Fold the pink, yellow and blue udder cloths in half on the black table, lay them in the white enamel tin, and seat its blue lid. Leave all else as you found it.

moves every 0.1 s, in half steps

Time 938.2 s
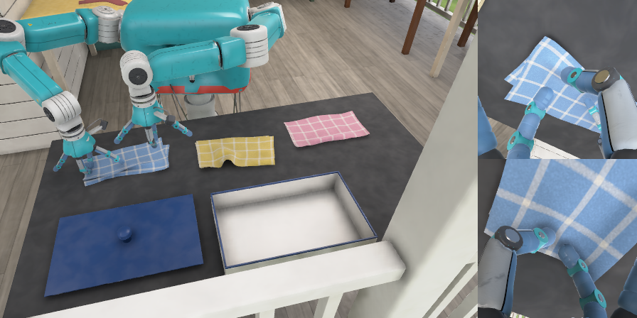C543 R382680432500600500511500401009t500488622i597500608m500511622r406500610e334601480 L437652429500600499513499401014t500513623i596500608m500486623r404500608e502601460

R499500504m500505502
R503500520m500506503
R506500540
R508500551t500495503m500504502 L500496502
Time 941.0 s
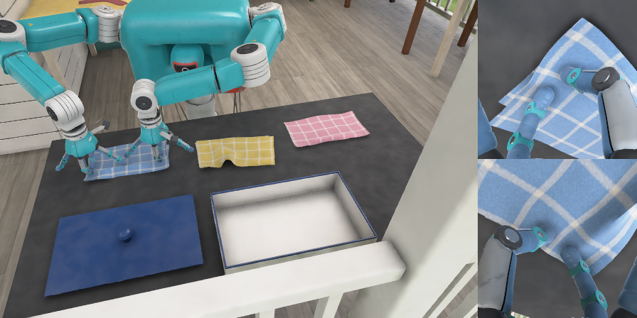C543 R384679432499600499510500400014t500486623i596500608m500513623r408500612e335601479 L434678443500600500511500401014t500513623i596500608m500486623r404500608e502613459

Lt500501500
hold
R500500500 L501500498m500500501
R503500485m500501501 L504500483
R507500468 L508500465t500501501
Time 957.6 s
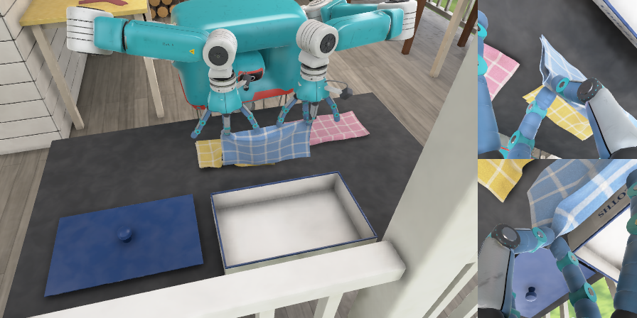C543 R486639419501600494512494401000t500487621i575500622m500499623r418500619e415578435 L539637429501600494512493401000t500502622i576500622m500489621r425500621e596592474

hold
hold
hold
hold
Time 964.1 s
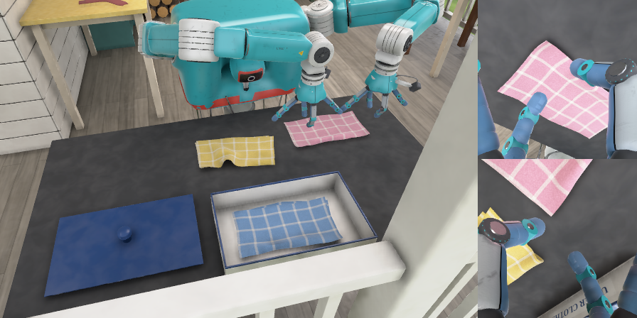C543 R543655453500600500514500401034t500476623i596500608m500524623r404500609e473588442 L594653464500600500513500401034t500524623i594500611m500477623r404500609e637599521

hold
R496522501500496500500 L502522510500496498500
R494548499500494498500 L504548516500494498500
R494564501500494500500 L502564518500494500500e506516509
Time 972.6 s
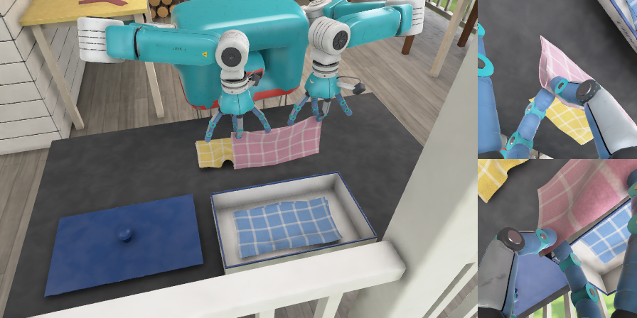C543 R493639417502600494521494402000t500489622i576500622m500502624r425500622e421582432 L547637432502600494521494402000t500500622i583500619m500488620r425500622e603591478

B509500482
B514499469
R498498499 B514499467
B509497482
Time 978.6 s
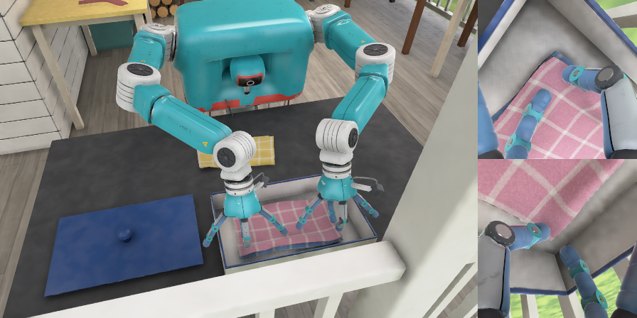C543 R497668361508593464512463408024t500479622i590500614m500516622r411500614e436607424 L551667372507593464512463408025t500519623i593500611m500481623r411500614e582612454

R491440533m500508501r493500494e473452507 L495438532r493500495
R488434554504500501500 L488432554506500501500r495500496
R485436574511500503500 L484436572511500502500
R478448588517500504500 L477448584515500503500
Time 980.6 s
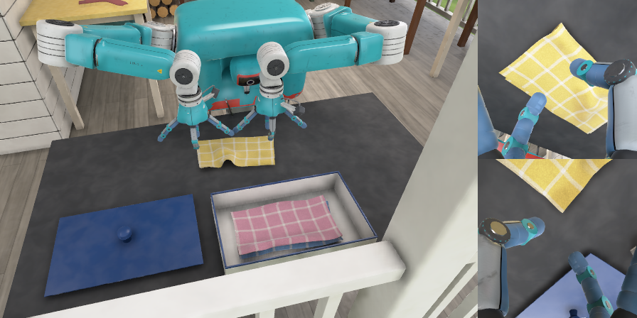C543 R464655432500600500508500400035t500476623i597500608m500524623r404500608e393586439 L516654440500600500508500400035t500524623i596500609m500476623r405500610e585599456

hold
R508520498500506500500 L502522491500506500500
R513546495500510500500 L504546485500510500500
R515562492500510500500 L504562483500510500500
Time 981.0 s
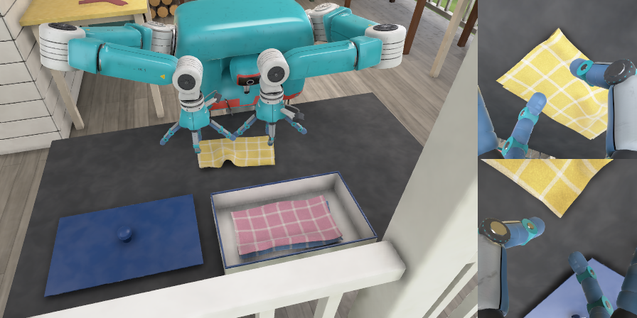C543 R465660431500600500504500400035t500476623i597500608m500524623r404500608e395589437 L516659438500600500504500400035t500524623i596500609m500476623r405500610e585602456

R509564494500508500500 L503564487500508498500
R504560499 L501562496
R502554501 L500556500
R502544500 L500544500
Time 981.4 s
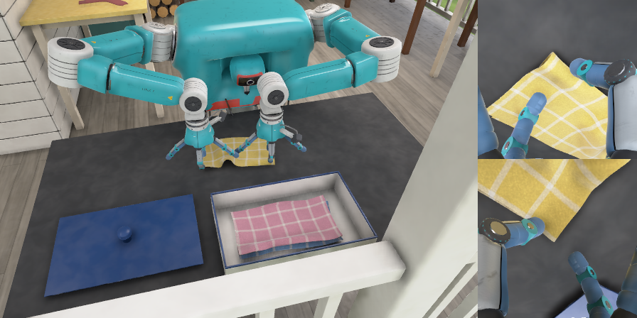C543 R467674430500600500501500400035t500476623i597500608m500524623r404500608e399596433 L517673436501600500500500400035t500524623i596500609m500476623r405500610e585610455

R500534500 L500532502498500500500
R499524502 L500524502
R499516504 L501516504
R500506508 L499506506
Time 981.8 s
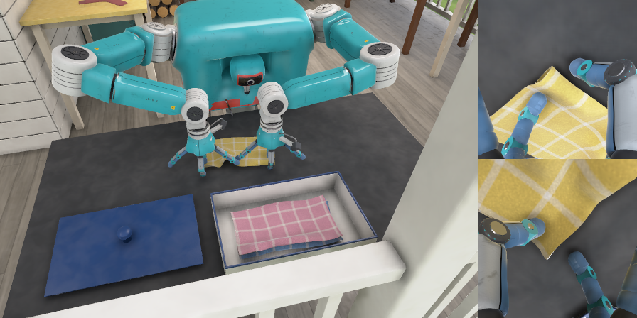C543 R467680431500600500501500400034t500477623i597500608m500524623r404500608e399600432 L517678436500600500500500400034t500524623i596500609m500476623r405500610e585613454

R498504511 L498504511
R499504513 L499502513
R497502515t500496502 L499502515
R497502515t500494502m500499500 L499502513m500495503
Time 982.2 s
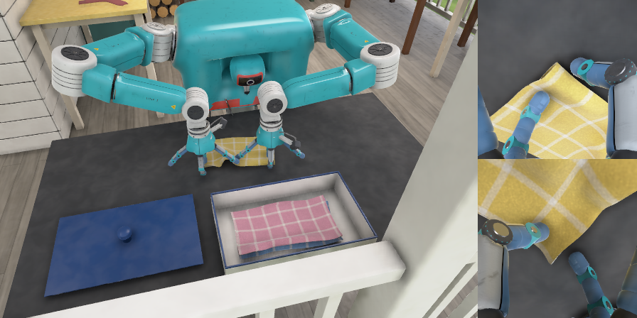C543 R467680432500600500501500400031t500481621i597500608m500525623r404500608e399600432 L517679438500600499500499400031t500525624i596500609m500480621r405500610e585613454

Rt500493503 Lm500494503
Rt500492503 Lt500498499m500493503
R499502504t500491503m500498500 Lt500497499m500491503
Rt500498503m500495500 Lt500494500m500498503r499500499
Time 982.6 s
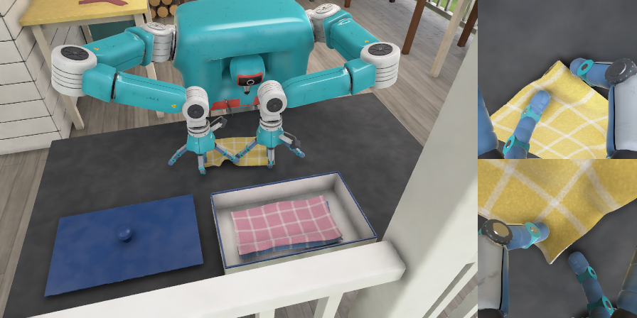C543 R467680433500600500501500400031t500480621i597500608m500525623r404500608e399600432 L517679438500600499501499400029t500524623i596500609m500481621r405500610e585613454

R499500504t500501502m500495500 L499500504m500500502
Rt500501502m500495500 L499498504t500495500m500501502
R499500502t500503501m500495500 Lt500495500m500502502r498500498
Rt500503501m500495500 Lt500495500
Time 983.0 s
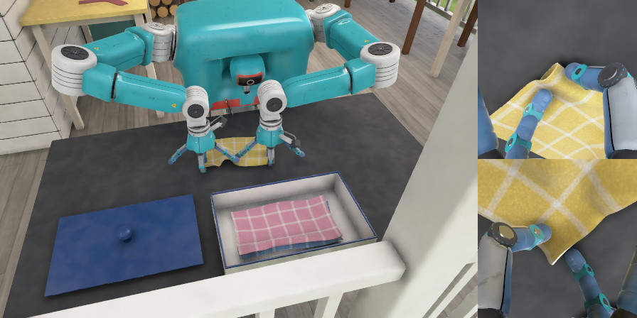C543 R467680434500600500501500400022t500484622i597500608m500519623r404500608e399600432 L517678439500600500500500400020t500518623i596500609m500484622r406500610e585613454

Rt500503501m500495500 Lt500495500m500503501
Rm500494500 Lt500494500m500504501
Rt500499500m500494500 Lt500494499m500504500
Rm500494500 Lt500493499m500499500
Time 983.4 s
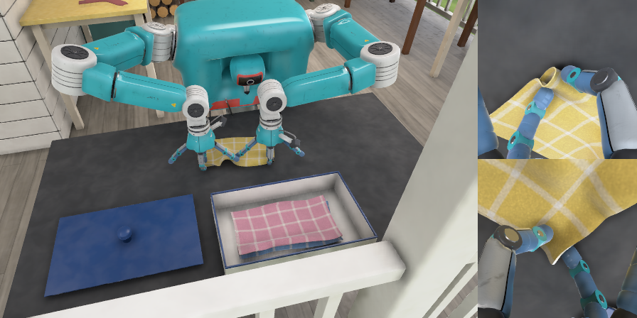C543 R467679434500600500501500400014t500485623i597500608m500513624r404500608e399600432 L516678439500600500500500400014t500513624i596500609m500486624r406500610e585613454

Rm500494500 Lt500495498m500505498
Rm500494499 Lt500490495i498500502m500513494r500500499
Rm500493499 Lt500486491i495500504m500520489r503500502
Rm500493500 Lt500487492i493500505m500519489r505500504
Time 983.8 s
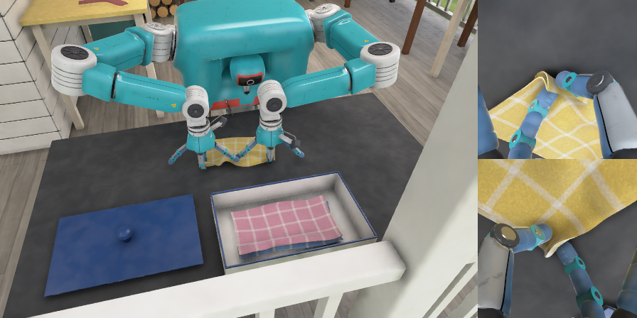C543 R467679434500600500501500400010t500484623i597500608m500507624r404500608e399600432 L517679439500600500501500400000t500507621i594500610m500493620r409500613e585613454

Rm500493501 Li495500504m500514492r504500503
Rm500492500 Li495500504r503500502
Rt500505498i499500501m500491494r500500501 Li494500504r502500501
Rt500511495i497500503m500485489r502500502 Lt500490494
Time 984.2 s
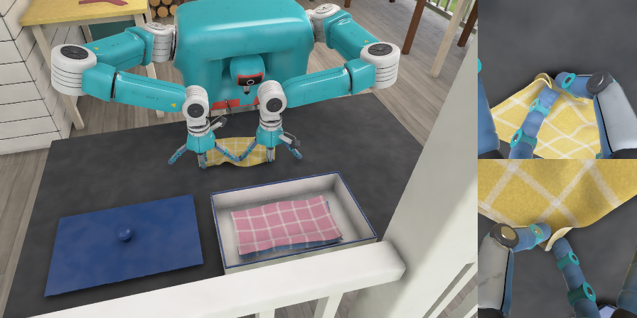C543 R467679433500600500501500400005t500483623i597500608m500502625r404500608e399599432 L516679439500600500500500400000t500507621i587500616m500494620r416500618e585613454

Rt500516492i494500505m500479483r505500504 Li495500503r499500499
Rt500513493i493500505m500480485r505500504 Li494500503
Rt500511494i494500504r505500504 Li494500503
Ri495500504m500480486r505500504
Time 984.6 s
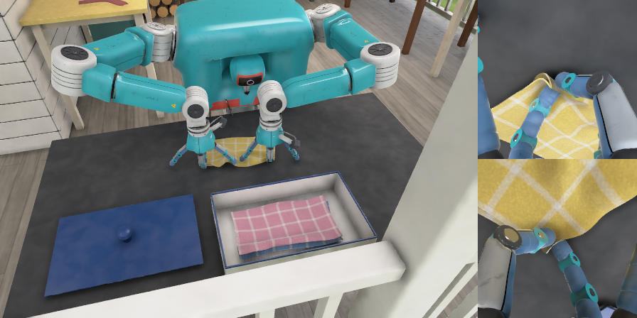C543 R467680433500600500501500400000t500488621i589500614m500501623r409500612e399600432 L516679439500600500500500400000t500507621i580500620m500494620r419500620e585613454

R499498504i494500504r505500504 L500496502i495500502
R499488506r506500504e500490502 L499486502
R499474506i495500503r506500504e501480506 L499472504
R499458506i495500503r506500503 L499458506
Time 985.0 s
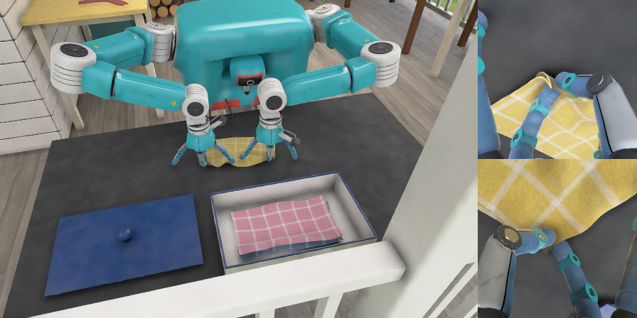C543 R467677434500600500501500400000t500488621i583500618m500501623r415500617e399597433 L516676439500600500500500400000t500507622i576500621m500494620r419500620e585612454

R498452509i495500503r506500503 L500454508
R499468506r506500503 L499468504
Rr505500503
R500496500r504500502
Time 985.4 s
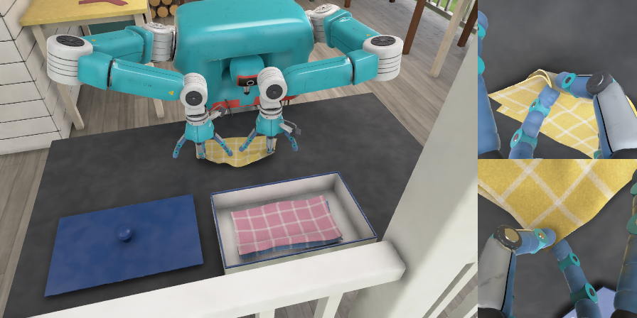C543 R467671435500600500501500400000t500488621i579500621m500501623r422500621e398594434 L516670440500600500500500400000t500507622i575500622m500494620r419500620e586609455

hold
hold
hold
hold
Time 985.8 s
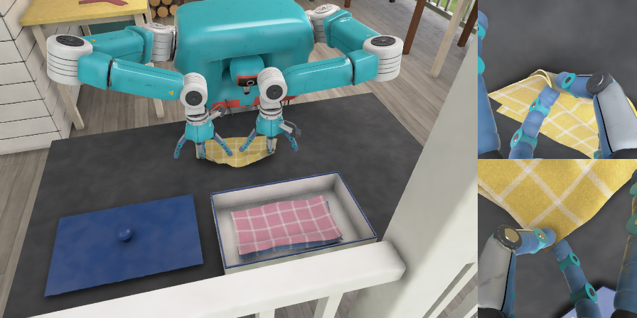C543 R467671434500600500501500400000t500488621i579500621m500501623r424500622e398594434 L516670440500600500500500400000t500507621i575500622m500494620r419500620e585609455

R498472511 L498470511
R499442521 L499440521
R498422527 L498420527
R497416530 L499416529
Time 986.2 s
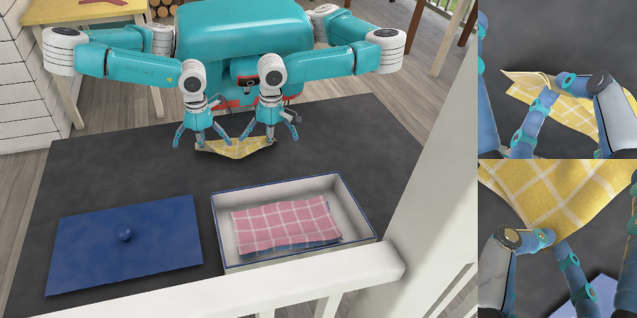C543 R466661438500600500501500400000t500488621i579500621m500501623r424500622e396589437 L516660443500600499500499400000t500507621i575500622m500494620r419500620e586603456

R498410525 L498408525
R500408518e494454526 L500408518
R516420490498496500500e515462513 L519420493500496500500
R535438459498494500500 L541438467498494500500
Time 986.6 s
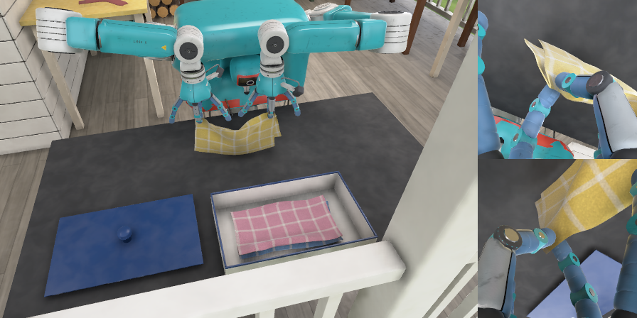C543 R467642440500600499502499400000t500488621i579500621m500501623r424500622e396580442 L517641446501600499501499400000t500507621i575500622m500494620r419500620e588592459

R548466435498492500500 L559466445498492500500
R553488421496490499500 L565486435496490499500
R554498419494490499500 L566496435496490499500
R553498421494492499500 L563498437496490499500
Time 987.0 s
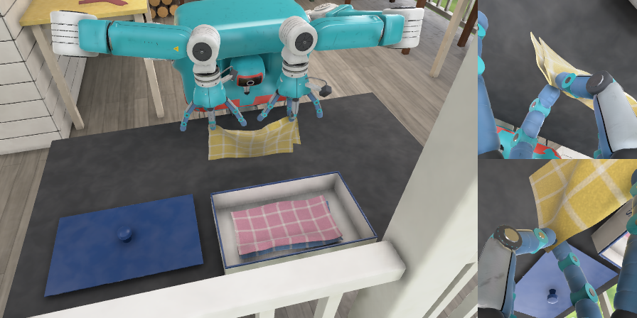C543 R478638424501600497508497400000t500488621i579500621m500501623r424500622e407581436 L531637432501600497508497400000t500507621i575500622m500494620r419500620e596592462

R546498433494492499500 L555498446496492499500
R533498449496494499500e540502488 L541498457496494499500
R518496473e521500495 L523498478
Re506500499 L509498496498498499500
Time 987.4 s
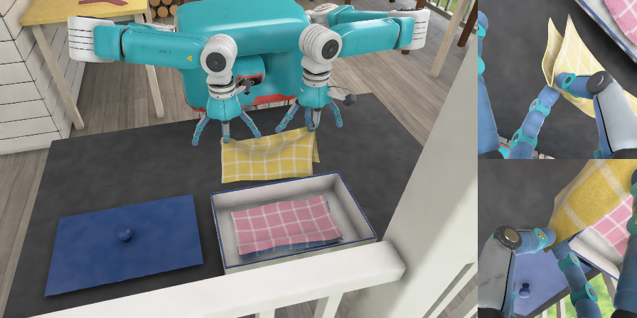C543 R486638412501600494513494401000t500488621i579500621m500501623r424500622e415582433 L540637423501600495513495401000t500507621i575500622m500494620r419500620e600594463

hold
L497496503
hold
hold
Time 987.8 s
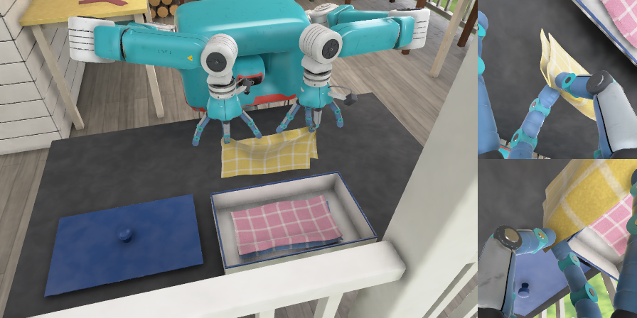C543 R486639412501600494513494401000t500488621i579500621m500501623r424500622e415582433 L540637423502600494513494401000t500507621i575500622m500494620r419500620e600593463

hold
hold
hold
hold
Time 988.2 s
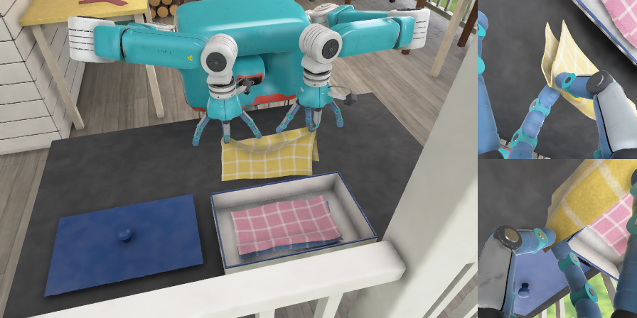C543 R486639412501600494513494401000t500488621i579500621m500501623r424500622e415582433 L540637423502600494513494401000t500507621i575500622m500494620r419500620e600593463

hold
hold
hold
hold
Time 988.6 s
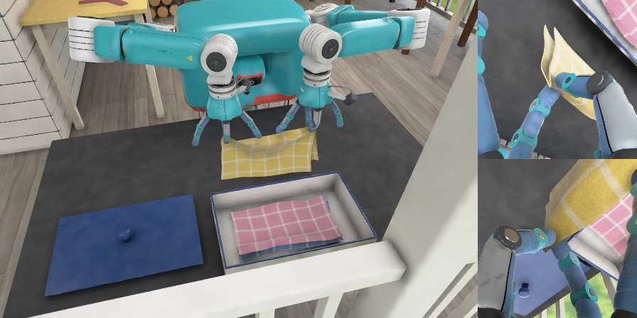C543 R486639412501600494512494401000t500488621i579500621m500501623r424500622e415582433 L540637423502600494513494401000t500507621i575500622m500494620r419500620e600593463

hold
hold
hold
hold
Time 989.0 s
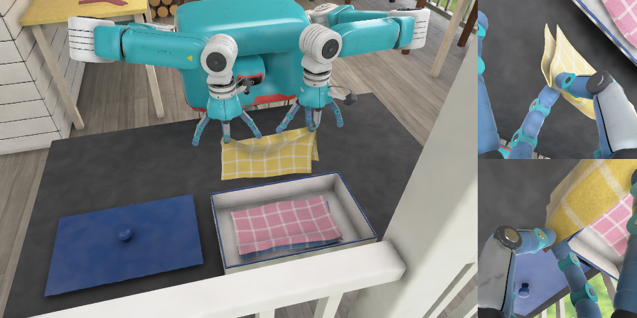C543 R486639412501600494512494401000t500488621i579500621m500501623r424500622e415582433 L540637423502600494513494401000t500507621i575500622m500494620r419500620e600593463

hold
hold
hold
hold
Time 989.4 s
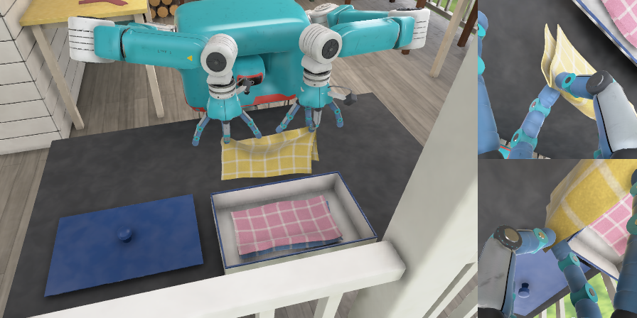C543 R486639412501600494512494401000t500488621i579500621m500501623r424500622e415582433 L540637423502600494513494401000t500507621i575500622m500494620r419500620e600593463

hold
hold
hold
hold
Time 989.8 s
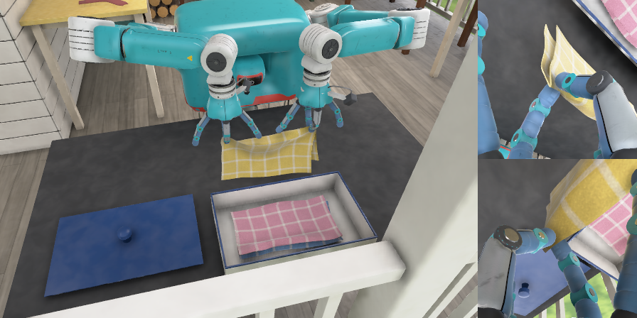C543 R486639412501600494512494401000t500488621i579500621m500501623r424500622e415582433 L540637423502600494513494401000t500507621i575500622m500494620r419500620e600593463

hold
R506510472496498499500 L506510474496500499500
R511522444491498498500 L511524444491500498500
R514532429489500498500 L513532427489500498500
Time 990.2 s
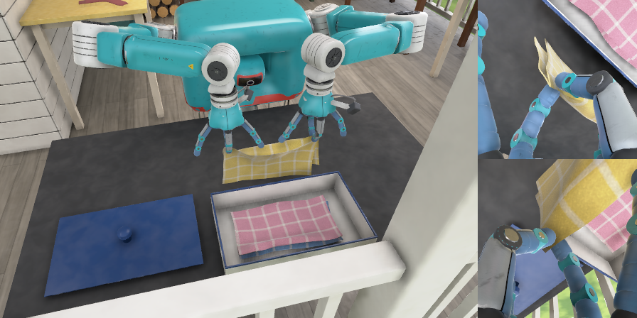C543 R488642404502600490513490401000t500488621i579500621m500501623r424500622e417584431 L542641415502599490513490401000t500507622i575500622m500494620r419500620e598595462

R515532426487500497500 L515532426487500499500
R516532428487500497500 L516532430487500497500
R514534431487500497500e528524487 L515536433487500497500
R513538435487500497500e526522490 L513540435487500497500
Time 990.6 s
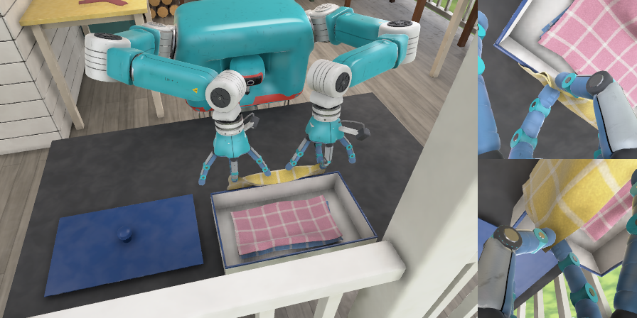C543 R491650388504598481513481403000t500488621i579500621m500501623r424500622e423590428 L545649399504598482513481403000t500507622i575500622m500494620r419500620e595600459

R513542441487500497500 L513542441487500497500
R510542448487500497500 L510542448487500497500
R509542451487500497500 L509542453487500497500
R510538454487500497500 L508540457487500497500
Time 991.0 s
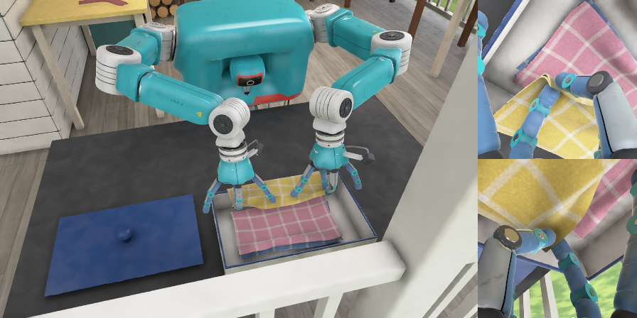C543 R493660376506596472513472405000t500488621i579500621m500501623r424500622e427597426 L547659387506596473512472405000t500507622i575500622m500494620r419500620e591606457

R510536456487500499500 L509536459487500499500
R509532459489500498500 L509532461489500498500
R508530463491500498500 L508528463491500498500
R506522466493500498500 L506524466491500498500
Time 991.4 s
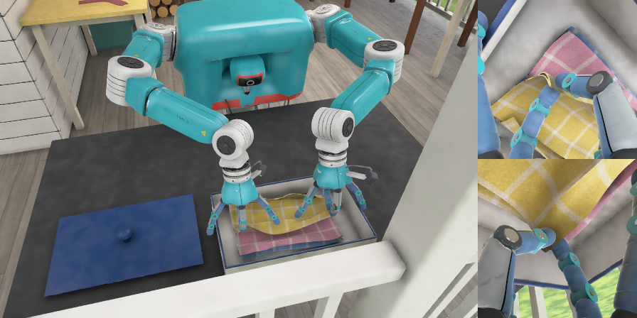C543 R495668367507594466512465407000t500488621i579500621m500501623r424500622e432603425 L549666378507594466512466407000t500507622i575500622m500494620r419500620e587611455

R505518470494500499500 L507518469
R506514474496500499500 L504512474t500493496m500508495
R505510478 L501510477498500500500t500496498m500503498
R503504487 L501506487i499500501m500504498
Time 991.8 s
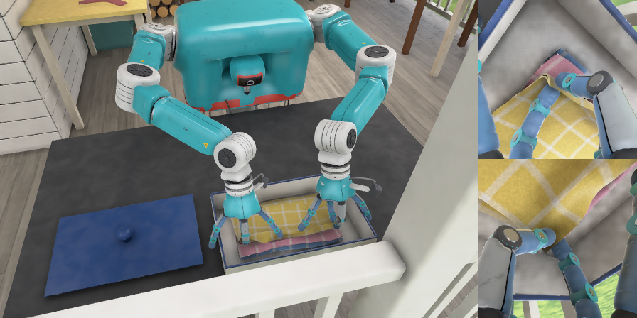C543 R496671361507593464512463408000t500488621i579500621m500501623r424500622e436608424 L551669372508593464512464408000t500507622i579500620m500493620r419500620e582614454

Lt500494497i497500502m500507497
Lt500493496m500509495
Lt500491495m500511494
Rt500510495m500481487 L498498500i496500502m500511493
R500496500t500505497i504500497m500490492r495500498 L498496499t500497497i501500500m500505496r493500496
R500494498t500495500i512500492m500508498r486500492 L497494497t500508500i504500498m500492501r488500492
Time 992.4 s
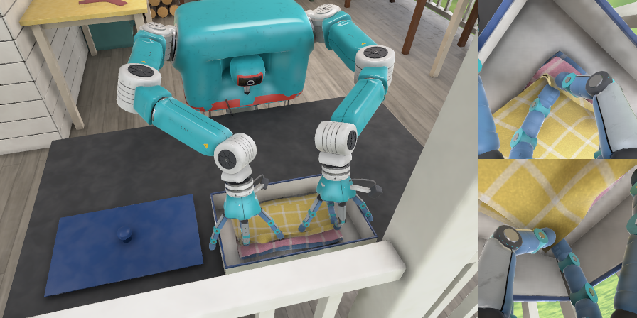C543 R497671361507593464512463408000t500488621i579500621m500501623r423500621e437608424 L551670372508593464512463408000t500507622i581500619m500494620r417500619e582615454

R500488498t500489502i512500492m500521500r485500490 L497490497t500516501i508500495m500484502r491500493
R500480500t500488503i513500491m500523501r486500490 L498482500t500516502i507500495m500482503r491500492
R498466511t500492502e494474501 L498466511t500510501i512500491m500488502r492500493
R497454521t500497500i505500495m500508500 L497452521i509500493
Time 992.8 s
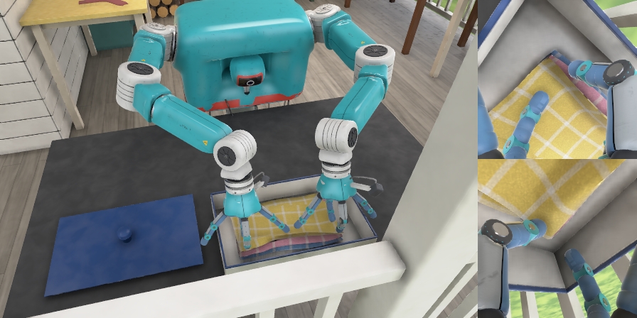C543 R497667361507593464512463408031t500477623i594500610m500521623r407500611e436605425 L550666372507593464512463408032t500523623i591500613m500478623r409500613e582613454

R492442537502500500500r497500498 L494440536502500500500
R489438550506500501500i501500499 L491438549504500501500r497500497
R484442563509500502500r499500499 L488442562511500502500r497500497
R485452574513500503500i502500498 L485452574515500503500t500499500
